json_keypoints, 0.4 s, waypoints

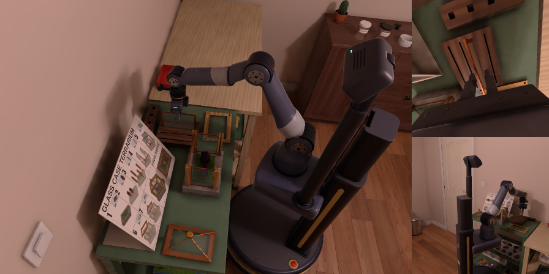R 582 128 112, -2 2 -100, 43 -90 -3, 22. Base. Camera 8 924 1143, 30 -57 -77, -85 -52 5
{"arm": {"points": [583.8, 125.4, 232.0, 573.0, 146.8, 112.6, 591.0, 109.1, 111.5]}, "base": [0.0, 0.0, 0.000]}

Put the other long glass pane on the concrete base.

{"arm": {"points": [583.8, 125.3, 232.3, 577.7, 136.9, 112.6, 586.5, 119.0, 112.1]}, "base": [0.2, 0.6, 0.001]}
